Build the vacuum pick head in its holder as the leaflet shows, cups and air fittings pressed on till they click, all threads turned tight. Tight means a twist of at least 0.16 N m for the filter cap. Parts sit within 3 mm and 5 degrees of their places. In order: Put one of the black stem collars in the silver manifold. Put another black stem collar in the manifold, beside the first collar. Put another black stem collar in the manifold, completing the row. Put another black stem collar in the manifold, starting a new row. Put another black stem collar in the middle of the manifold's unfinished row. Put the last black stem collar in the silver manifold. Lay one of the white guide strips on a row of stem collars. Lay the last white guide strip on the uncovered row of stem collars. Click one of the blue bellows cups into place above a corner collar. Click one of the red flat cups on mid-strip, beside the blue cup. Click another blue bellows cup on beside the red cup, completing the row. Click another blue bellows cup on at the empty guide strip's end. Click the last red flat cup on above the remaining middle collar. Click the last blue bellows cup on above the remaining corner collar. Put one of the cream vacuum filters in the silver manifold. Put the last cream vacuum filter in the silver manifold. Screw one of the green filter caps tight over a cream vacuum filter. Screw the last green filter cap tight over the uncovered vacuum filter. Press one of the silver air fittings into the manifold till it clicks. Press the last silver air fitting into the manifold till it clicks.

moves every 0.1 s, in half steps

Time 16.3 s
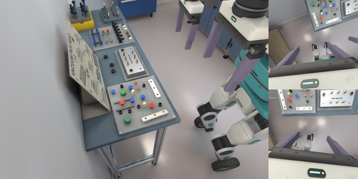C551 R554606408500600500487500599128e580550478 L560582333500600500487500599128e611528279

hold
B504500502
B515500508
B530500516
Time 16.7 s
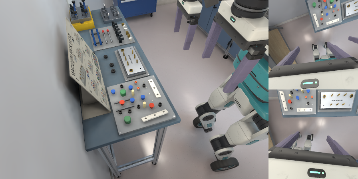C551 R550606406500600500486500599128e577550476 L557582331499600500485500599128e610528279

B544501523
B553502528
B558502530
R501500498 L501500498 B558501531
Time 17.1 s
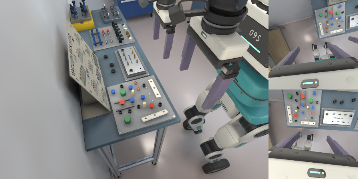C551 R524606392500600500477500597128e547550466 L538582318500600500477500597128e596528271

B554501529
B546501525
B534501519
R504498502 L504498502 B520501511
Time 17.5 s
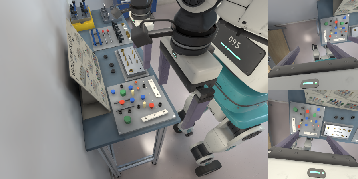C551 R504606379501600500470500596128e520550453 L524583306500600500470500595128e585528263

hold
hold
hold
hold
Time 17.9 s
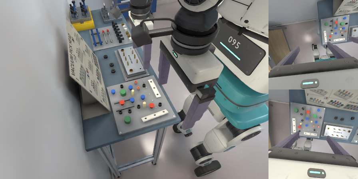C551 R505606379500600500470500596128e519550452 L524582306500600500470500595128e584528262

hold
hold
hold
R488516501500506500460 L516510485
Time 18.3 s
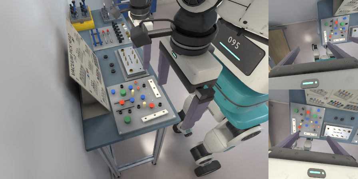C551 R504606379500600500471500596128e519550452 L524583306500600500470500595128e584528262

R476534504500512500460 L532520468
R464552507500516500460 L550530453
R452566509500516500460 L564536441
R447574511500516500460 L569540437e571534440
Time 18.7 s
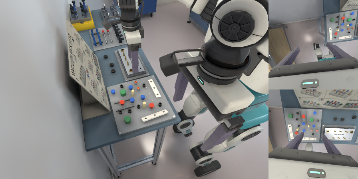C551 R495619381501600500482500598088e517556453 L536590294499600500470500595128e594533251

R447576509499516502460 L568542434e573538446
R449578510499514502460 L569542437e572546449
R452578509499514502460 L564538441e567550456
R456578509499514502460 L550530453e552542469
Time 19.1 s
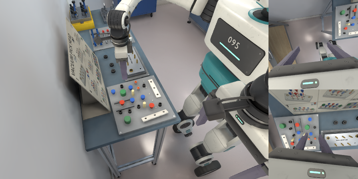C551 R484636383500600500494500600048e514563452 L550599281499600501470499595128e610543240

R464574506499516502476 L535520468
R476560504500516500500 L516510483
R485542504500514500500
R493520501499508502500
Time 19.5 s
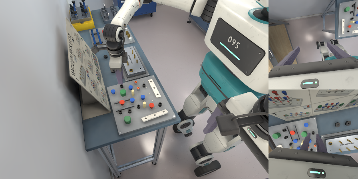C551 R480648384501600500504500600026e513569451 L553601278500600500470500595128e615548237

hold
L502500501
hold
hold
hold
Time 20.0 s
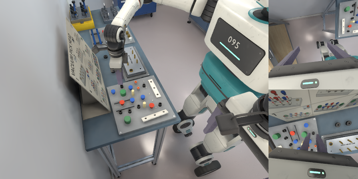C551 R480648384500600499505501600026e513569451 L554601278500600500470500595128e615548237

R500514500
R500530500
R500538500
R500540500
